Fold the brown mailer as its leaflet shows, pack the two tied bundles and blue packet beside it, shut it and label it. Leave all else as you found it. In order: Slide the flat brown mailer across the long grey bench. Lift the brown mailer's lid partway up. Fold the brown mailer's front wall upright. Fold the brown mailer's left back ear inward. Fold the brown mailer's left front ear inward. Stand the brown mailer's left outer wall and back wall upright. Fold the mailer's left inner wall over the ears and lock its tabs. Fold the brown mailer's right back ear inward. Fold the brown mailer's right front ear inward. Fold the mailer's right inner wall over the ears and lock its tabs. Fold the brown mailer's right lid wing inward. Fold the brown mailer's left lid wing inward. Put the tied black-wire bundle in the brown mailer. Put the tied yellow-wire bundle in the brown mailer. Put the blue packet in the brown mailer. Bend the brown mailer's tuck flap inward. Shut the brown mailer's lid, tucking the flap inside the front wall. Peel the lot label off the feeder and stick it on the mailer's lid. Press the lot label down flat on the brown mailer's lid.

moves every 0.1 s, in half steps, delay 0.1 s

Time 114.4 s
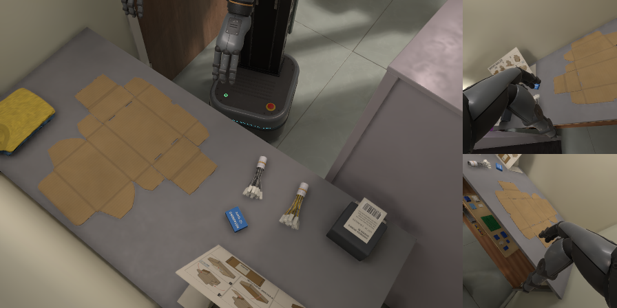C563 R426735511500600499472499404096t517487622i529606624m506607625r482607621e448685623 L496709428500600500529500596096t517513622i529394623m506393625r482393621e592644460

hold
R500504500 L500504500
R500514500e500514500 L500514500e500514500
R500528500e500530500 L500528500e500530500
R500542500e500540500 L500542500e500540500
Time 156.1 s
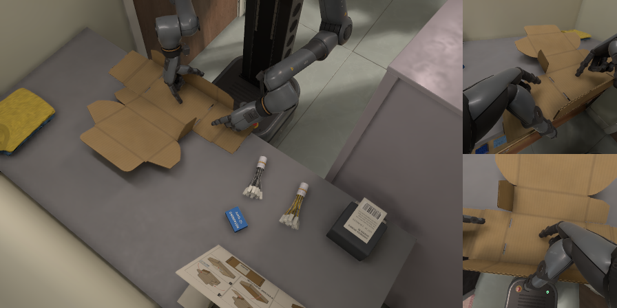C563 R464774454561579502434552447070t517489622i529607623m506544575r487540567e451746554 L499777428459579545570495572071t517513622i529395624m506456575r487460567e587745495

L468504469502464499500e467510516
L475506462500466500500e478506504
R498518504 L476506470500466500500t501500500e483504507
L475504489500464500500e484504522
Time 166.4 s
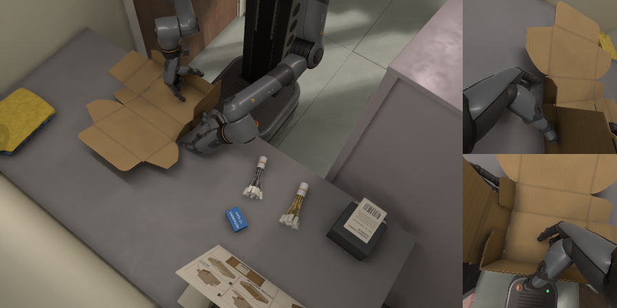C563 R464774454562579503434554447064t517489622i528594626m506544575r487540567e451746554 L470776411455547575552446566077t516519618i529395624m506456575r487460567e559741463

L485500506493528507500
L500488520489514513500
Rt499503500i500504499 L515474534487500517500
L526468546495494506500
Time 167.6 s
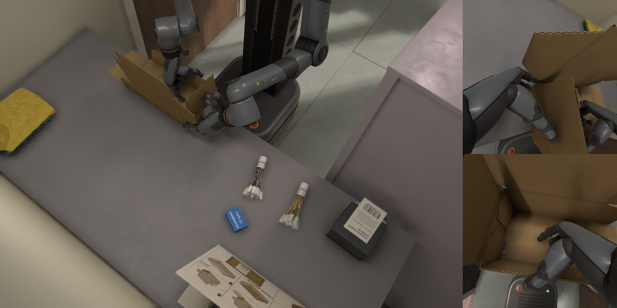C563 R464774454561579503434553447062t517491622i528594626m506544575r487540567e451746554 L473767423454545576548440564076t516517619i529392623m506456575r487460567e566745472

L495506516492468506500i499506502
L496510518486470508500
L496512518483474510500t503500500e531512564
Rt500501501 L497516517477480512500e543506553
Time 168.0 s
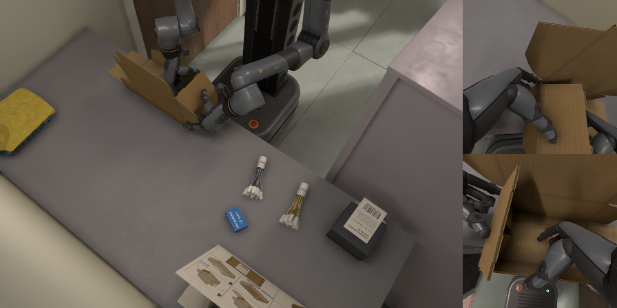C563 R464774454561579503434553447062t517491622i528594626m506544575r487540567e451746554 L472767425439547564537446576076t517518619i529394624m506456575r487460567e568747482

Ri501506499 L499516516474484512500e537504552
Rt501502501 L499512513483490507500t499499500
hold
Lt496499501i499505502
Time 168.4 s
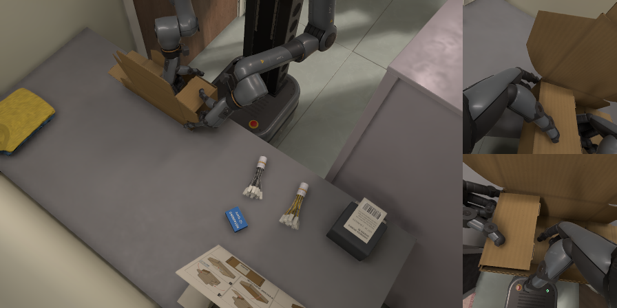C563 R464774454561579503434554447065t517488622i528594626m506544575r487540567e451746554 L472769427429551549532461586076t520518618i529394623m506456575r487460567e575748490

Ri501507498
Lt496499500
Lt496499500
Ri501507498 Lt496499500i500505502
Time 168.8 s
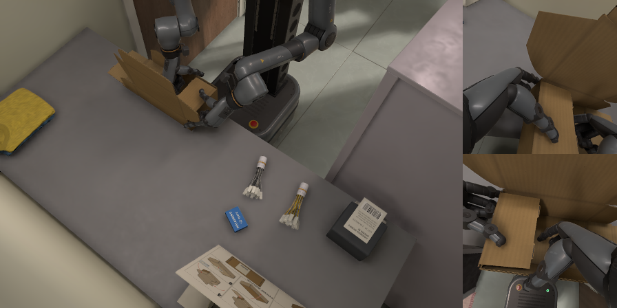C563 R464774454562579503434554447064t517489622i528594626m506544575r487540567e451746554 L472769427429551549532461587076t519517619i529395624m506456575r487460567e575748491

R492508496494500509500 Lt496499500
R490500490483498517500i501507499 Lt496499500
R489492488476498522500t500503500i500504499
R490490490474500526500i500504500 Lt496499500
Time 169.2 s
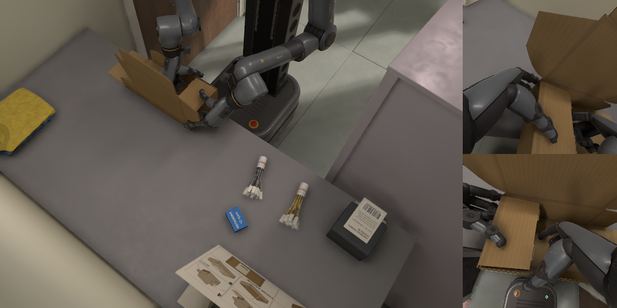C563 R463773453557582499432546443067t517489622i529601624m506544575r487540567e450747556 L472770427429551549531461587075t517517619i529395624m506456575r487460567e575748491

R491490491474500526500
R493490493474500526500t500502501
R495490496475500528500t501502501
R496490498475500528500
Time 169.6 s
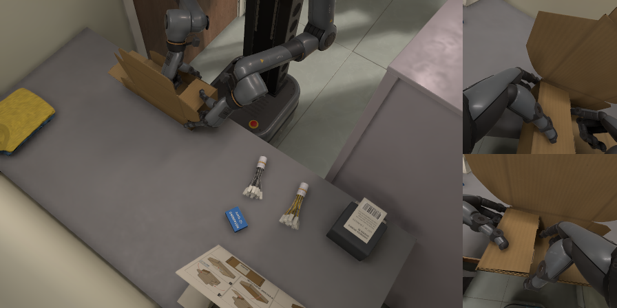C563 R462771450542589483427522436068t517490621i529605624m506544575r487540567e450747562 L472770427429551549531461587075t516517619i529395624m506456575r487460567e575748491

R499490498475502528500 Li500503501
R499492498475502528500
R500492497475498528500
R500492497477494526500e490494524
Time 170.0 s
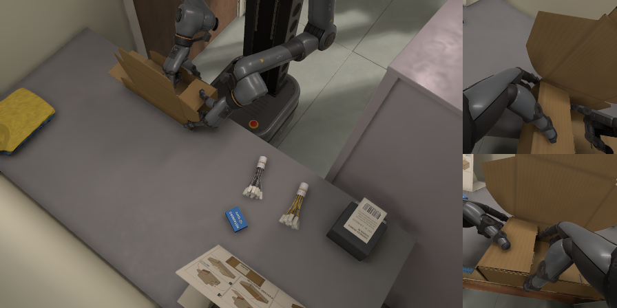C563 R461768449524591467425496434069t517489622i529605624m506544575r487540567e450747568 L472769427429551549531461587075t516517619i529395624m506456575r487460567e575748491

R502494496477494526500t502504501e488494521
R504494495477492526500
R505496494484484522500
R507500490492476516500
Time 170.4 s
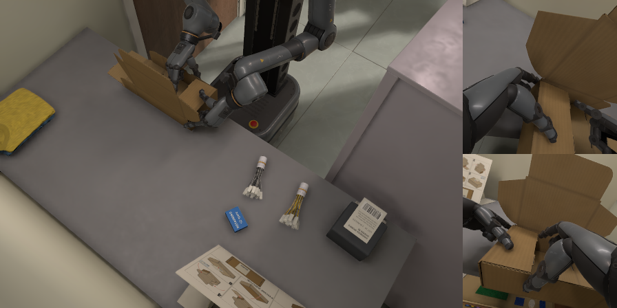C563 R461764449508587452433469432070t517488621i529605624m506544575r487540567e447745574 L472769427429551548531461587075t516516619i529394624m506456575r487460567e575748491

R506504488497472510500
R506508488501470504500
R502512489512478499500
R499514488523490494500 Lt498500500
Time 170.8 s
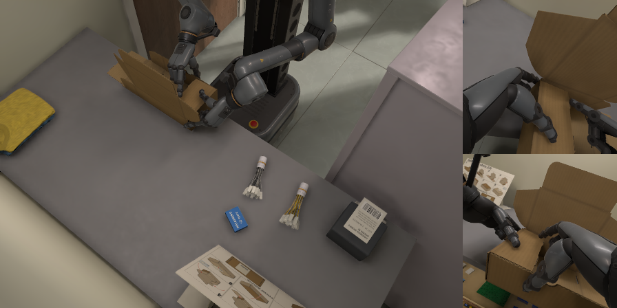C563 R464764447513587453449465421070t517488621i529605624m506544575r487540567e440743574 L472769427429551548531461587075t516516619i529394623m506456575r487460567e575748491

R499516491530496491500e465484451
R498518494535496490500 Li500505502
R498518494535494490500
R498518494533494491500 Lt500499501
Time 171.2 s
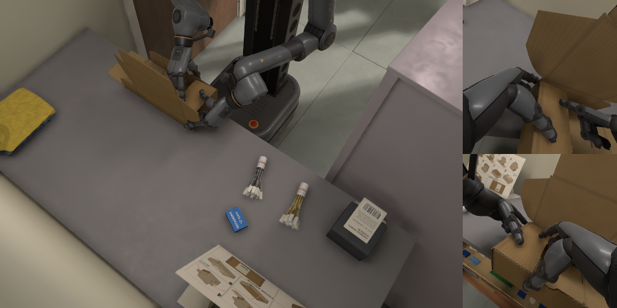C563 R465767446522594473454485413069t518489622i529605624m506544575r487540567e432739565 L472770427429551548531461587074t515516619i529394624m506456575r487460567e575748491

R498512497523496494500t500503501 L498498501514504495500t502498502
L499492496526508488500t502497502
R496506498 L501492492523518488500
L503496490516528491500t501499501
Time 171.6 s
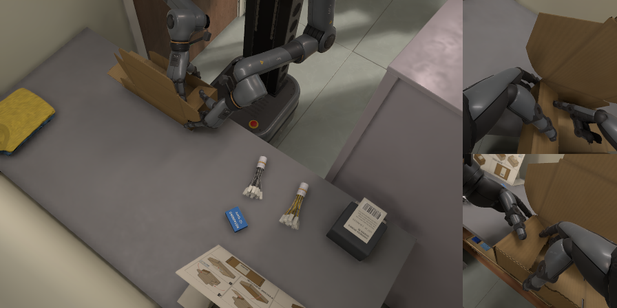C563 R465768446528595487457501410070t518489622i529607623m506544575r487540567e430737559 L472768426433549556532451581071t516514621i529396624m506456575r487460567e573747484

R497506500i500496501 L506498491509536496500
L506500491504538499500
Rt500503500 L506500491500538500500i500502500
Ri500495502 L506502491497536502500i500501500
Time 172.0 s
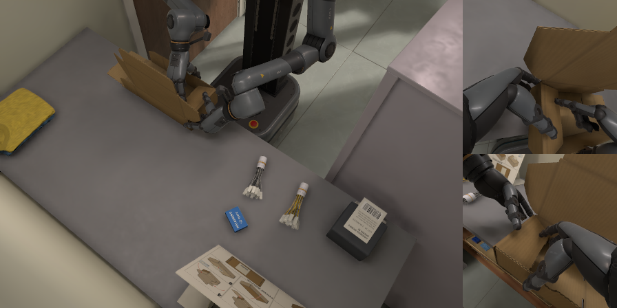C563 R465768447528595487457501410070t518489622i529608623m506544575r487540567e430737559 L473768424448547571547447570070t517513622i529397625m506456575r487460567e572745474

L505504496493524507500
Rt500503501i500495502 L504506505489508513500i500499500
L504508509486498515500i500498499
L504510509485496516500i500498499
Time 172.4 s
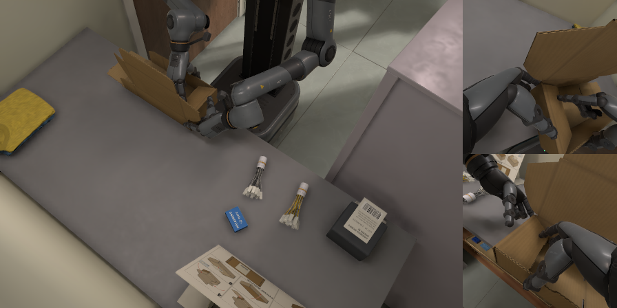C563 R465768446528595487457501410068t517490621i529606624m506544575r487540567e430737559 L475769423458549576561453564070t517513622i529398625m506456575r487460567e571743469

Li500498499
L501504504498498504500
Li500498499
L501502504500500500500i500497499
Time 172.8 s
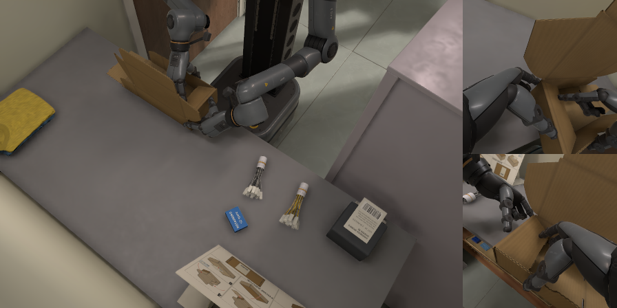C563 R465768446528595487457501410069t517489622i529605624m506544575r487540567e430737559 L475770424453551572563462568070t517513622i529397624m506456575r487460567e573744473

hold
hold
R502510496514494495500 L500502503
R510516493525486490500 L498504504
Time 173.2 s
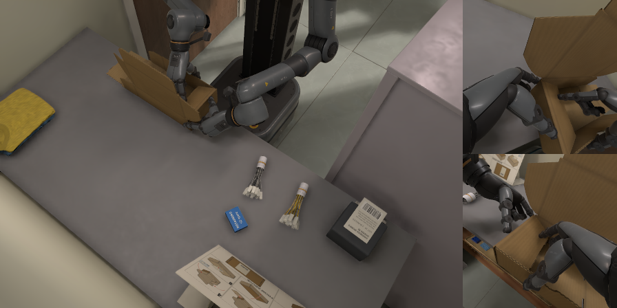C563 R465768447528595487457501410068t517490622i529605624m506544575r487540567e430737559 L475770424452551572563463568071t517513622i529394624m506456575r487460567e573744474

R516518488529482486500 L496504505
R519516486528482487500 L496504505
R524514482526484488500i500497500 L494504509
R529512479523488488500i500498500 L491504511i500502501
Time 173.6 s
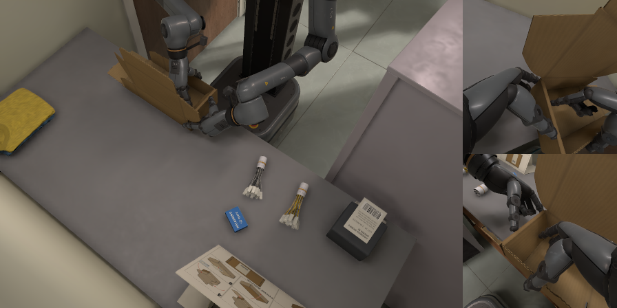C563 R469770446536593508469520407068t516490622i529604624m506544575r487540567e428734550 L475770424452551571563463569072t517513622i529393623m506456575r487460567e573744474

R529512482517490490500t502503501 L489504513
R529514486515490489500i500502499 L487502509t503496502i500502501
R527512493t502502501 Lt504493503
R525514497506492495500i500504499 Lt505491504
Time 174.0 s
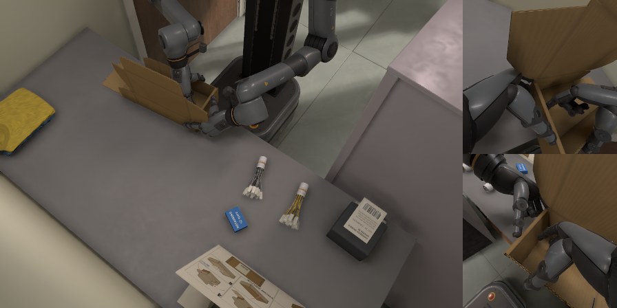C563 R473771443541589520476532408064t517490622i528597625m506544575r487540567e429733541 L475771425453551572563462568077t513519619i529394624m506456574r487460567e573744474

Rt501503500i500502500 Lt506489504
Ri500501500 Lt507488505m500500501
Ri500501500 Lt508487505
Rt502502501i500501500 Lt508486505m500499501
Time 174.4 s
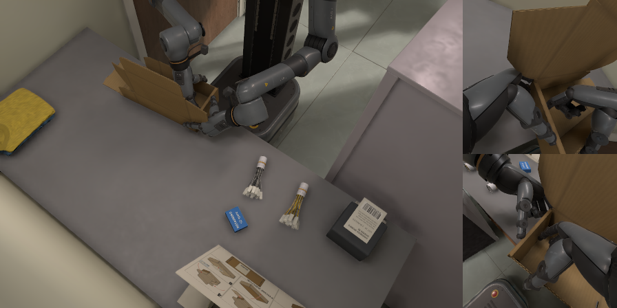C563 R475771442542588523478534409063t517491622i528597625m506544575r487540567e430733540 L475771425453550572563462568077t513519619i529394624m506457574r487460567e573744474

Ri500500501 Lt509484506m500499501
Ri500499500 Lt509483506
R508508501 Lt510482506
Ri500501500 Lt510482506i500502501
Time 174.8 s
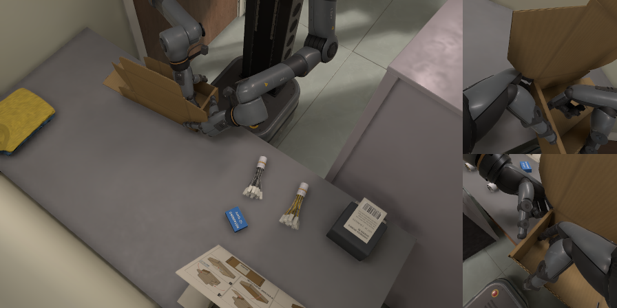C563 R475771442542588523478534409064t518490622i528596626m506544575r487540567e430732540 L475771425453550573564462567077t514518620i529394624m506456575r487460567e573744474

Rt501502500 Lt510481506m500500501
R509508499i500499500 Lt510480506
Ri500500499 Lt510480506
Rt500502501i500502499 Lt510480505
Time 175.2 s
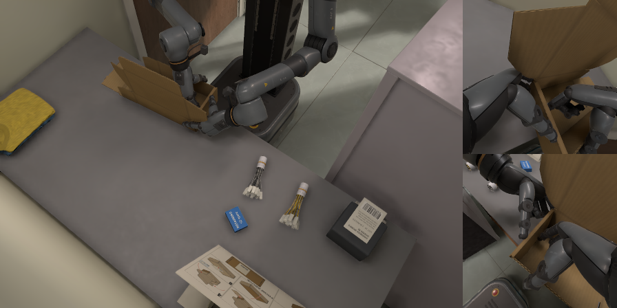C563 R475771442542588524478535409063t518491622i528597626m506544575r487540567e430732539 L474771425454550573564462567075t516516621i529393623m506456576r487460567e573744474

hold
Lt509479505i500504501m500500499
hold
Rt500503500 Lt509478506i500505502
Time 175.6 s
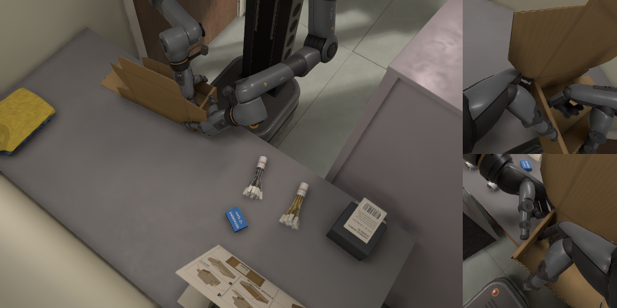C563 R475771443542588524478535409065t517489622i528598626m506544575r487540567e430732539 L474771425454550573564462567074t517515621i529393623m506456576r487460567e573744474

hold
Li500506502
Ri500501500 Lt508478505
Ri500501500 Lt508477505i499507502
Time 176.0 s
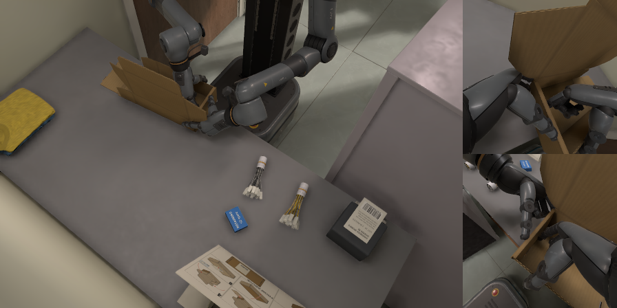C563 R475771442542588524478535409063t518491622i528597626m506544575r487540567e430732539 L474771425454550573564462567074t517515621i529393623m506456575r487460567e573744474

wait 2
Lt508476505
Li499508502
Ri500502499
Lt508475506
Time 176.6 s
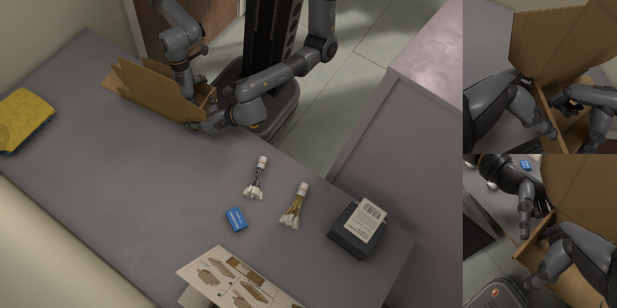C563 R475771442542588523478535409062t517491622i528597626m506544575r487540567e430732539 L474771425454550573564462567073t517515621i529393623m506456575r487460567e573744474

hold
Lt508474506i499509503
R506506495500504497500 L486502501499504498500i499511503
R505506486500518497500i500501500 L473502493499516498500i499513504
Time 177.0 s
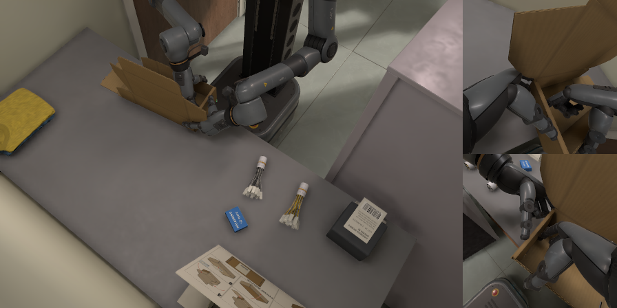C563 R475772442542588523478535409063t517491622i528597625m506544575r487540567e430732539 L474771425454550573565462566073t517514621i529393623m506456575r487460567e573744474

R503504480500528497500t501500500i500501500 L465502486498528501500i499514504
R504504478500532497500i500500501 L462500485500532500500i499516504
R509506486499524498500t500498500 L467500492499526498500t505477505i498516504
R518512502t499496501e507504503 L478500501499514498500t504479504
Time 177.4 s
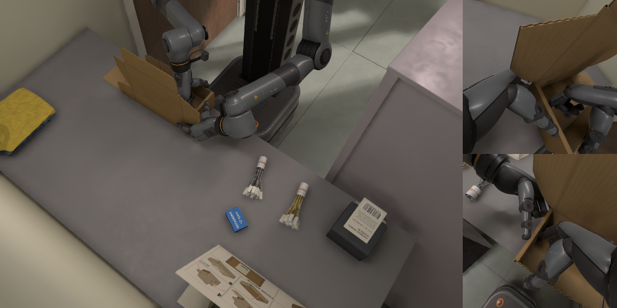C563 R474772438547587514458536417062t518491622i528596626m506544575r487540567e433734539 L470771421470551581576462552068t520511623i529396624m506456575r487460567e566740463

R527514513t499496500i500501499 Lt503480504
R530518518i500501499 Lt503481504
R528524514i500501499 Lt503481504
R520532508i500502499 Lt503481504i499511502
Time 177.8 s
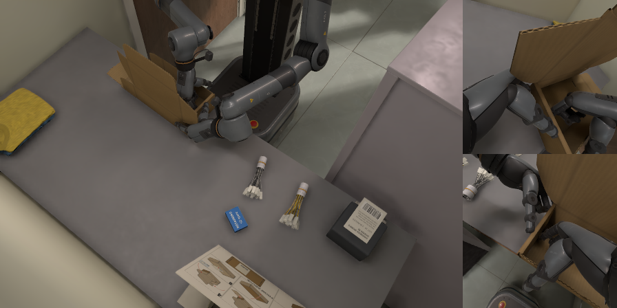C563 R477775441546588511454534418068t517487622i528599626m506544575r487540567e434736542 L469771421473551581578462550068t518512622i529399625m506457574r487460567e563738460

R514530502i501504498
R512520499i501506498 Lm500499501
Ri501508497 Lt504481504
Ri501510496
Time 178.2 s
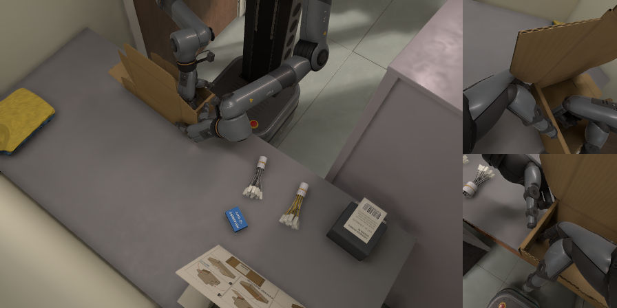C563 R477777441546588510454533417067t517487622i528597626m506544575r487540567e435737542 L469771421473551582578462550068t517512622i529399625m506456575r487460567e562738460

Ri501512496 Li499511502
Ri502513495 L491500504t502488503i499509502
R508516501i502514495 L501498487505496496500t500490502i500503501
R506516501i502515494 L511496470506492491500t500488502i500502501
Ri501512495 L520490463502486489500t501489502i500502501
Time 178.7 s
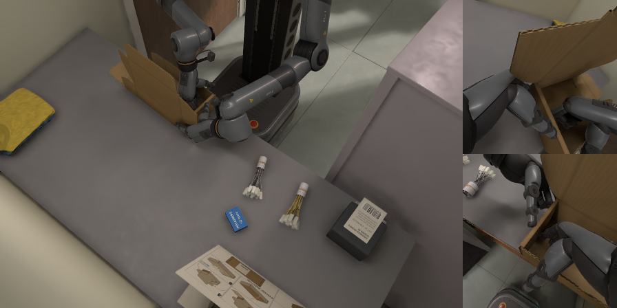C563 R478777441547588510455533417069t517487622i529602625m506544575r487540567e435737543 L470770420473550582577460549068t516512622i529398625m506456575r487460567e562738459

Ri501510496 L527488468495482489500i500501500
R497514502 L528484480487476489500t500496500i500499500
Ri501507497 L526480488483474490500
L524480502475482493500t500497500
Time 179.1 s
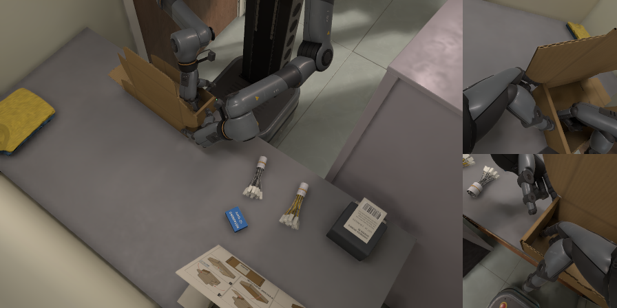C563 R478777441547588510457533416073t517487622i529609622m506544575r487540567e435737543 L474768414467555577567456560056t517501624i528401626m506456575r487460567e567738459

Ri500503499 L523480515469492498500t500495500i500505501m500501499
Ri500502499 L522482526466498500500t500493501i499507502m500501498r500500498
Ri500501500 L519482530466500500500t500499500i500499499m500501500r500499500
Ri500499500 L515482528466502500500i500500498r500500501
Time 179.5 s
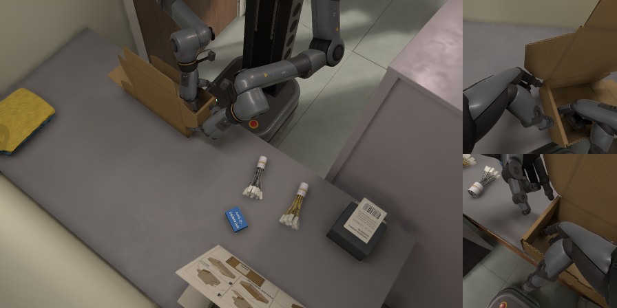C563 R478777441547587511458533416073t517487622i529610622m506544575r487540567e435737543 L480763417462573557560472575046t517494624i528407627m506457574r487460566e579741469

L508482529464502499500i500504498m500500501r500500501
Ri500499500 L483484532465502496500t500490500i499507501m500499499r500500499
Ri500499500 L462486533468504496500t501475498i498521501m500500497r500500497
L468490521480502497500t500502500i500501500m500499500r500500501
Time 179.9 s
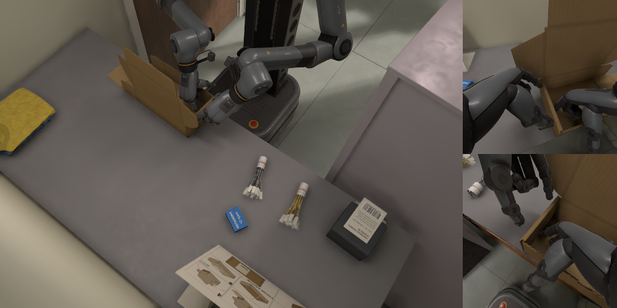C563 R478777441547588511458533416072t517487622i529608623m506544575r487540567e435737543 L481760422464585539560489579045t517495624i528409626m506457575r487460567e583742474

Ri500499500 Lt500498500i499507499m500500499r500500499
Ri500499501 L499500498500500500500t500516500i501491498m500500502r500500502
Ri500498501
Lr500500501
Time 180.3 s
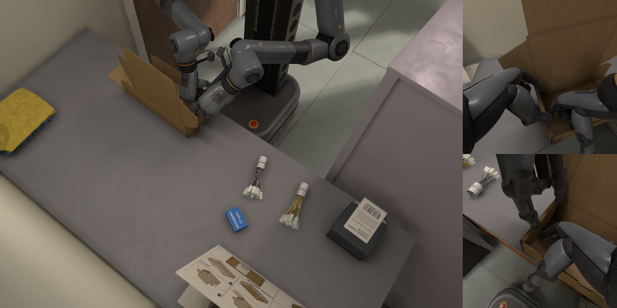C563 R478777441547587511458533416072t517487622i529607623m506544575r487540567e435737542 L477759424465588531561496579035t517489624i527417626m506456574r487460566e582742474

hold
Ri500496501 L500502500i500499500
Ri500496502
R496514505507502500500i500495502
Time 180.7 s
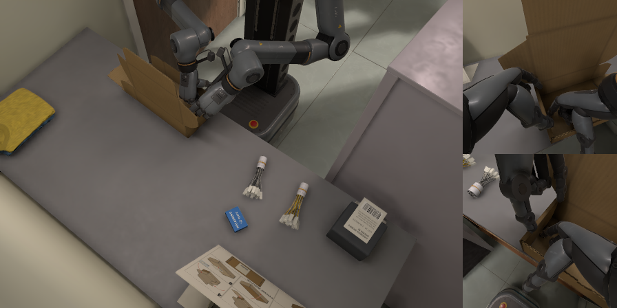C563 R478777441547588510458533416072t517487622i529608623m506544575r487540567e435737543 L477759425465588531561496579047t517497624i527411625m506456575r487460567e582742474

L502500499
Ri499494502
Ri499494502
Ri499493502
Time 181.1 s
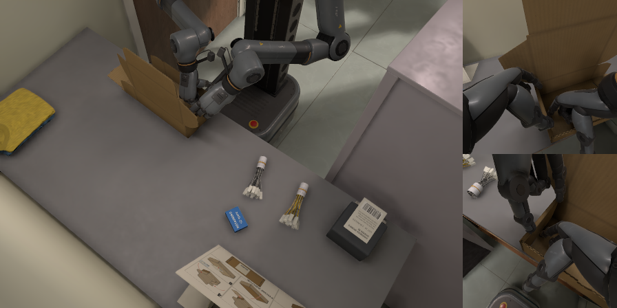C563 R478777441547587511458533416072t517487622i529608623m506544575r487540567e435737543 L477759425465588531561496579047t517497624i527411625m506456575r487460567e582742474

hold
hold
Ri499492503
hold
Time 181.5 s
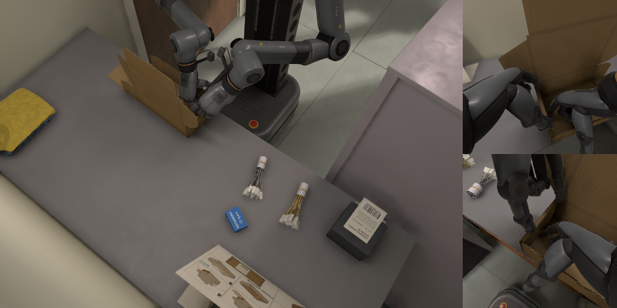C563 R478776441547587510458533416072t517487622i529607623m506544575r487540567e435737543 L477759425465588531561496579047t517497624i527411625m506456575r487460567e582742474

Ri499491503
hold
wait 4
Ri499492502
hold
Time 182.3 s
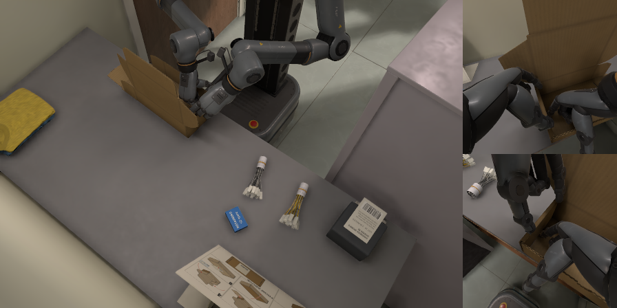C563 R478776441547587510458533416071t517487622i529606624m506544575r487540567e435737543 L477759425465588531561496579047t517497624i527411625m506456575r487460567e582742474

hold
Ri499492502
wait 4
Ri499491502
Ri499490502
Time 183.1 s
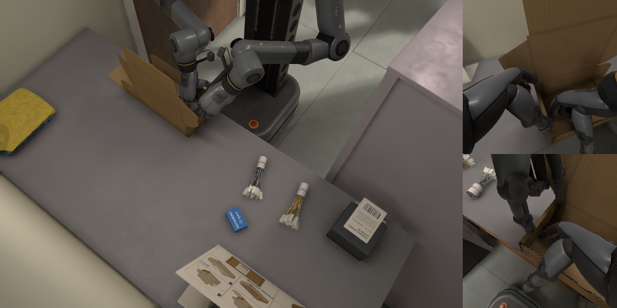C563 R478776441547587510457533416071t517487622i529605624m506544575r487540567e435737543 L477759425465588531561496579047t517497624i527411625m506456575r487460567e582742474

Ri499490502
Ri499490502
Ri499490502
Ri499489503
R500516507 L499504498497498500500
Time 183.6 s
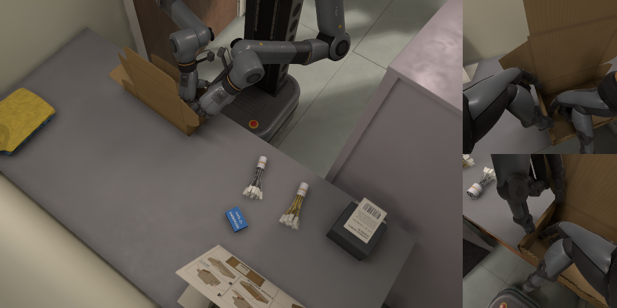C563 R478776441547587510457533416068t517487622i528600625m506544575r487540567e435737543 L477759425465588531561496579047t517497624i527411625m506456575r487460567e582742474

R502516506i499490502 L498512494493490493500
R505516504 L497518492492486489500
R506516501 L498520494495490494500
R504516502i499494501 L499522498498496497500
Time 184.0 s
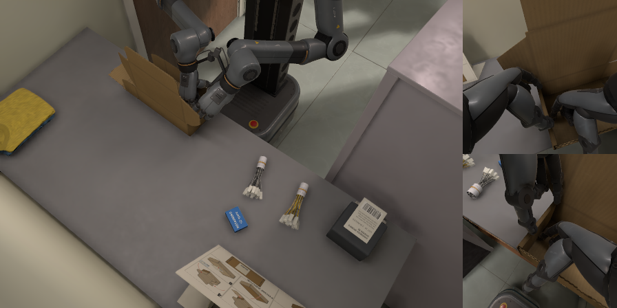C563 R478776440547588510457533416067t517487622i528596626m506544575r487540567e435737542 L477761423468591525555496583047t517497624i527411625m506456575r487460567e581743475

L502524499498500497500t499499500
L500532500496500495500t498498500
L498538501495500494500
Rt500501500 L500542503495500494500t496496500
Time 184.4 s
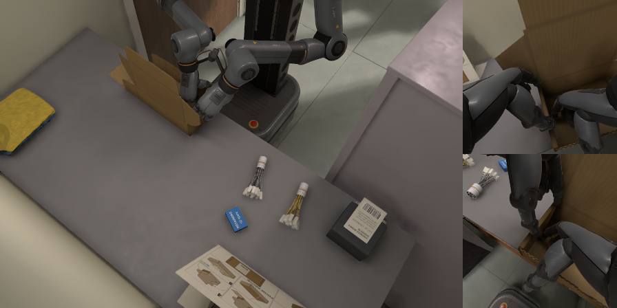C563 R479776441547588510457533416067t517487622i528596626m506544575r487540567e435737542 L476762423469592523555497584049t519500623i527411625m506456575r487460567e580743475

L502542503
Lt495495501
Ri500495501 Lt495494501
Rt500499500 Lt494494501i500499501
hold
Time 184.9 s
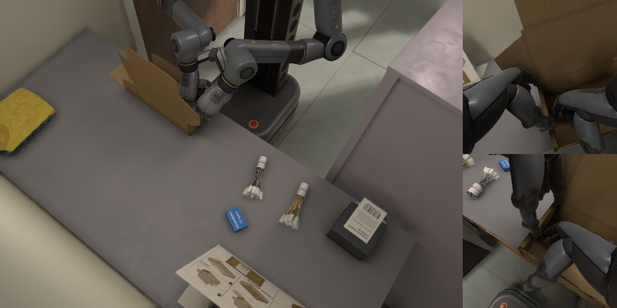C563 R479776441547588510457533416066t517487622i528596626m506544575r487540567e435737542 L476762423471593522555497584049t519499623i527411625m506456575r487460567e579743474

R498516504 Lt493493500
R495516506i500496501
L501534502t492493500
L500524500
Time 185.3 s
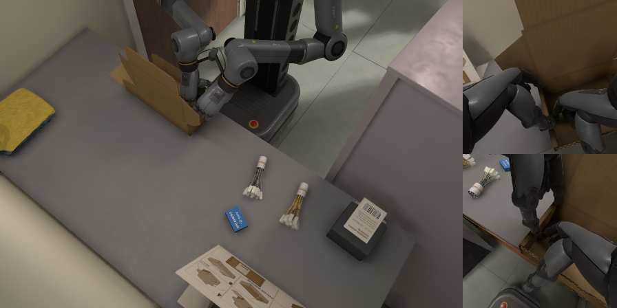C563 R479776441547587510457533416067t517487622i528597626m506544575r487540567e435737542 L476762423471593522555497584048t519498623i527411625m506456575r487460567e579743474

L502512499t492493500
R494516502i500497500 L502500499t492493500
Ri500498500 L500496497i500501499
Ri500499500 L499496498
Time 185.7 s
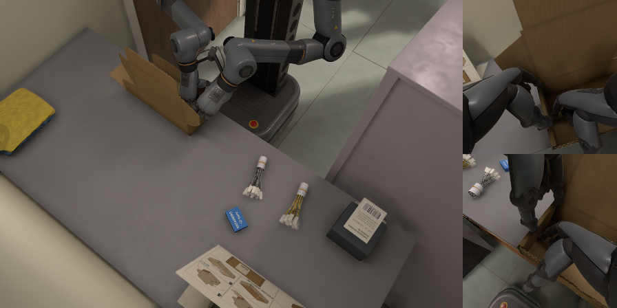C563 R479776441548587511458533416067t517487622i528596626m506544575r487540567e435737542 L477761423472593522554496584043t511492623i527410625m506456575r487460567e579743474

Rt500501500 L498504501t503503500
L498514501t506505500
Ri500499500 L497522500499500498500t506505500
Ri500499500 L498528501496500495500t505505500
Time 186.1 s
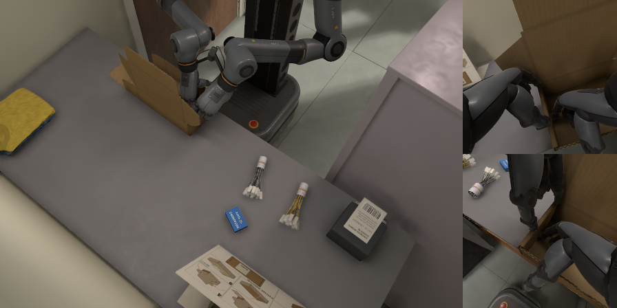C563 R479776441547587511458533416066t517488622i528596626m506544575r487540567e435737542 L476762423472594521555497584044t514494623i527411625m506456575r487460567e579743474

Ri500499500 L496536505495500494500t505504500
L496542508495500494500t504504500
Ri500499500 L497544510
R492516503 L497544510t503504501
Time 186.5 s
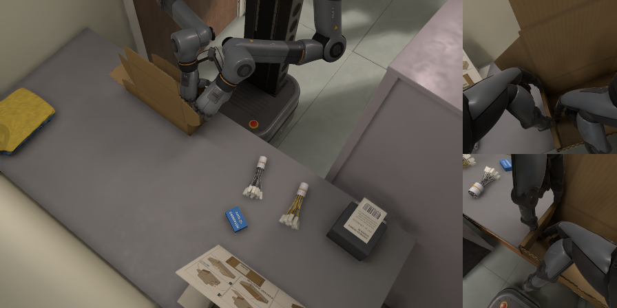C563 R479776441547587511458533416066t517488622i528597626m506544575r487540567e435737542 L477762422475595519555498583046t516496623i527411625m506456575r487460567e578743473

Li500500501
Ri500498501
Ri500497501
Li500499500
